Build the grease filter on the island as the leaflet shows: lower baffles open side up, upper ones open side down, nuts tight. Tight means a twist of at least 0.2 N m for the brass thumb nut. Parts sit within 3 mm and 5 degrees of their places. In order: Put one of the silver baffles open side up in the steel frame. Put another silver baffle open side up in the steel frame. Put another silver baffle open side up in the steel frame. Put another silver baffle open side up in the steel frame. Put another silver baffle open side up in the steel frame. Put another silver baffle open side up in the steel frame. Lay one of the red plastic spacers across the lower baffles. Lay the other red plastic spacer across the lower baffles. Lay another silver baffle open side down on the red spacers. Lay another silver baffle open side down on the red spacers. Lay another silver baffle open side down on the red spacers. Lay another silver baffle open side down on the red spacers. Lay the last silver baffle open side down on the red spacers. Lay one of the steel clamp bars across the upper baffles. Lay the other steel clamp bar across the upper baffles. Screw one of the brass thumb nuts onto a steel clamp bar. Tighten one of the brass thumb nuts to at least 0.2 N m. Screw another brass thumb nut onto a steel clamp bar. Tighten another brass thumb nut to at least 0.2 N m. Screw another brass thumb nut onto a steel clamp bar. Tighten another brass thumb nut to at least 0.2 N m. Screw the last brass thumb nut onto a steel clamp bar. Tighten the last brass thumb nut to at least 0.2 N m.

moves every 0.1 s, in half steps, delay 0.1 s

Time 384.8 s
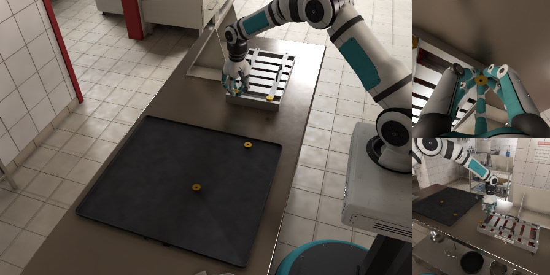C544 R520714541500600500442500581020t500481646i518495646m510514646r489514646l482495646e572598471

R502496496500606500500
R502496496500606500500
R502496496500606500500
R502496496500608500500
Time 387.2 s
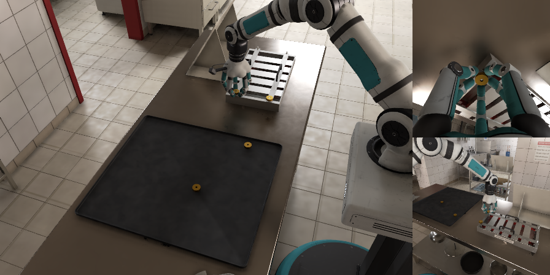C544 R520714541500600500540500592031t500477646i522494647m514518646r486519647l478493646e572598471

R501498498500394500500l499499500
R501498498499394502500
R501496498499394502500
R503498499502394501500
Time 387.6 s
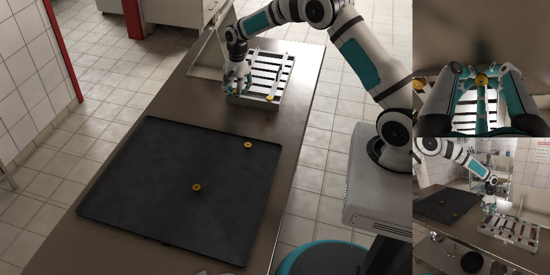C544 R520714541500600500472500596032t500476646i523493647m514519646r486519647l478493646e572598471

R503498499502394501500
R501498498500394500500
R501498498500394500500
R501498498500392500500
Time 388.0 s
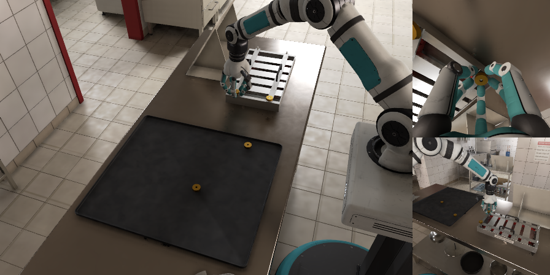C544 R520714541500600500408500539032t500476646i523493647m514519646r486519647l477492646e572598471

R501498498500392500500
R501498498500394500500
R501498498502394501500
R503496499502394501500
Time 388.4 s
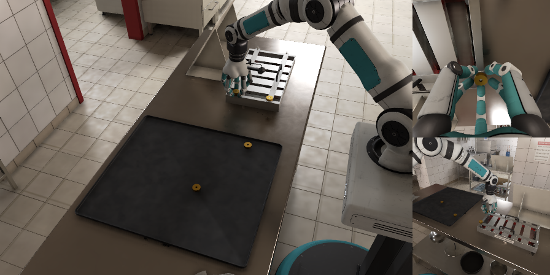C544 R520714541500600499404500471032t500476646i523493647m514519646r486519647l477492646e572598471

R503496499502394501500
R501498498500394500500
R501498498500394500500
R501498498500394500500
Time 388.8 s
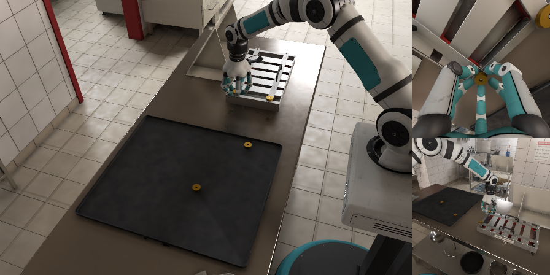C544 R520714541500600499454499411032t500476646i523493647m514519646r486519647l477492646e572598471

R501498498502394501500t500503500i496501499m498498500r502497500l502501500
R502498496502392501500t500504500i494502499m497496500r503496500l504501500
R502498496500412500500i495502500r503496500
R503498499500456500500t500504500i495501500m497496500r504496500l504502500
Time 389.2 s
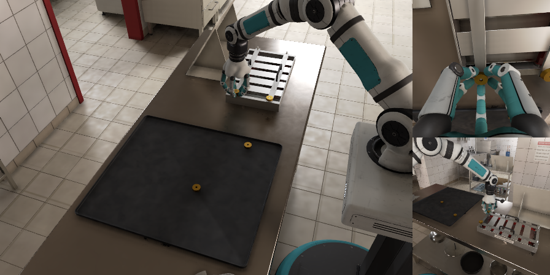C544 R520714541500600500535500407025t500479646i520494647m512516647r488516647l480493646e572598471

R501498498500488500500t500499500i500499500m498497500r503497500l504502500
Rt500501500i498500499m499499500r502498499l500501500
Rt500505498i493502496m496494496r505494496l505502497
R501498498500520500500t500510495i486505493m493490493r507490493l510503494
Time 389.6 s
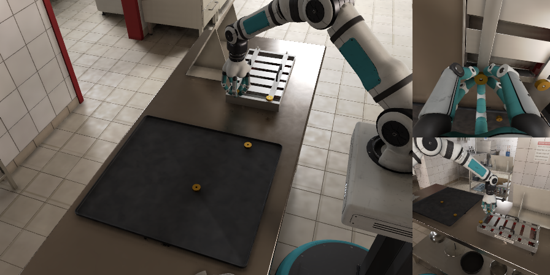C544 R520714541500600500541500409023t500479647i519494647m511515647r489515647l481494646e572598471

R501498498500562500500t500512494i483506491m491487491r509487491l514504492
R501498498500594500500i485506492
R501496498502606501500l513503493
R501496498500606500500r507487492
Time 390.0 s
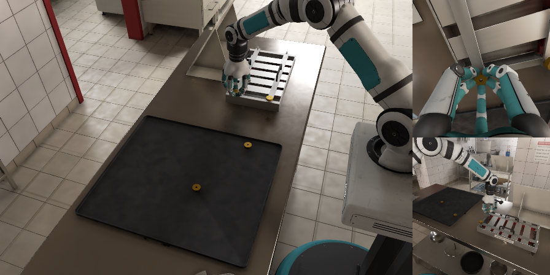C544 R520714541500600500482500402020t500481646i517494646m510514646r490515646l482495646e572598471

R501496498500606500500
R503496499500608500500
R503496499500608500500
R503496499500606500500
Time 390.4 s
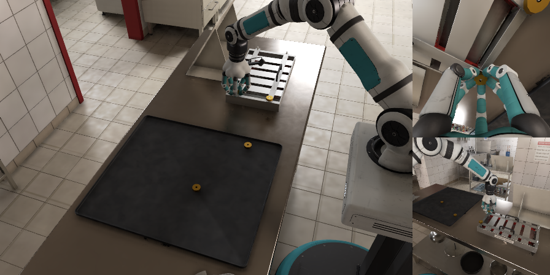C544 R520714541500600500417500444020t500481646i517494646m510514646r490515646l482494646e572598471

R503496499500606500500
R503496499500606500500
R503496499500606500500i487507492m493488492r507486491l514502492
R504496497500608500500
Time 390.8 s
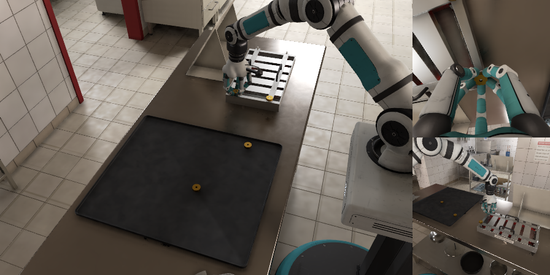C544 R520714541500600500402500519021t500481646i517494646m510514646r490515647l482494646e572598471

R504496497500608500500
R504496497500606500500
R502496496500606500500
R502496496500606500500
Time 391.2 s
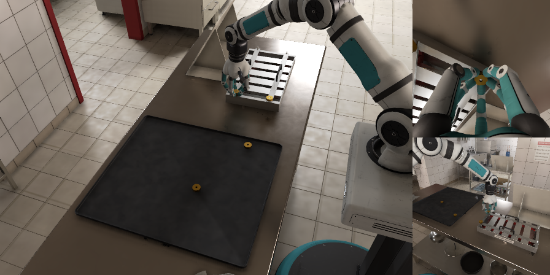C544 R520714541500600500445500584021t500481646i517495646m510515646r489515646l483494645e572598471

R504496497500608500500
R502496496500608500500
R502496496499606502500m493487492l513502493
R502496496499606502500
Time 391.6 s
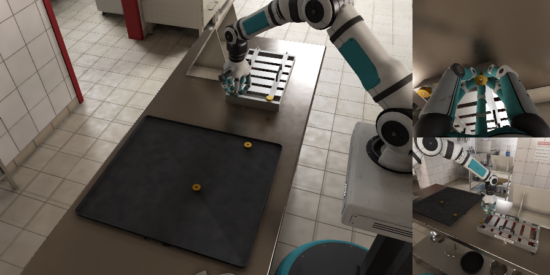C544 R520714541500600500521500598021t500481646i517495646m510515646r489515646l483494645e572598471

R502496496500606500500
R502496496500606500500
R502496496500608500500
R502496496500608500500
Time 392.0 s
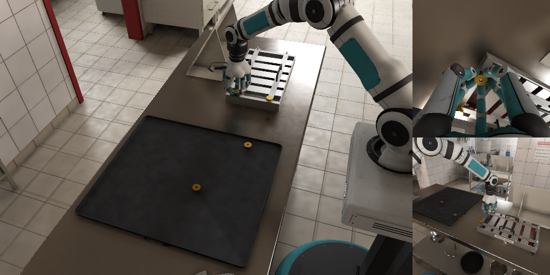C544 R520714541500600500579500561021t500481646i518495646m510514646r489515646l483494645e572598471

R500496496500606500500
R500496496500606500500
R500496496500606500500t500507496i490504495m496490495r505490495l509502496
R500496496500606500500t500502499i497501499m499497499r501497499l503501499
